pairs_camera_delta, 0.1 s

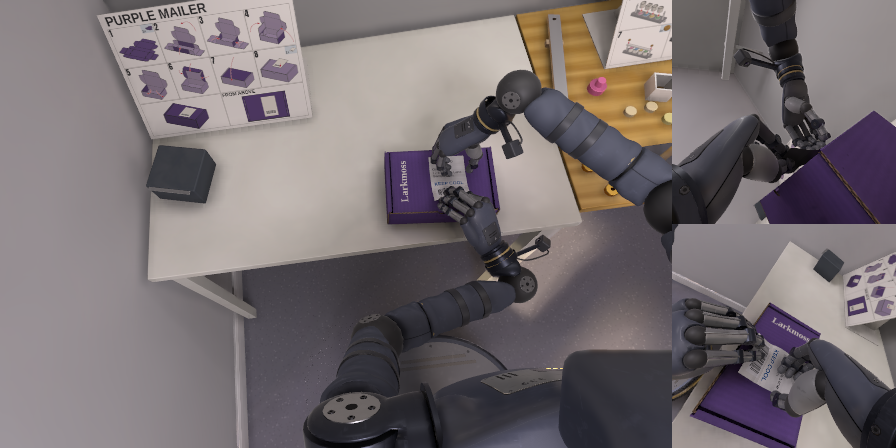R 262 -118 942, 25 46 85, -97 7 25, 28, tips 15 24 124, 21 66 124, 4 67 124, -12 69 121, -28 73 109. L 244 -63 915, -55 -56 61, 19 63 75, 0, tips 15 -38 124, 21 -48 125, 4 -52 124, -12 -46 121, -28 -49 109. Base. Camera 1772, -8 -34 -94

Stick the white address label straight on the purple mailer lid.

R: position x=+5 y=+5 z=+12 rotation rx=-0.3 ry=+0.7 rz=-0.2 grip=+4 thumb thumb_x=+0 thumb_y=+0 thumb_z=+0 index index_x=+0 index_y=+5 index_z=+1 middle middle_x=+0 middle_y=+3 middle_z=+2 ring ring_x=+0 ring_y=+2 ring_z=+1 little little_x=+0 little_y=+0 little_z=+0 | L: position x=+0 y=-1 z=+0 rotation rx=+0.1 ry=+0.1 rz=-0.1 thumb thumb_x=+3 thumb_y=-15 thumb_z=-5 index index_x=+0 index_y=+2 index_z=-1 middle middle_x=+0 middle_y=+6 middle_z=-3 little little_x=+0 little_y=+1 little_z=+0 | base forward=+0 left=+0 turn_left=+0.0
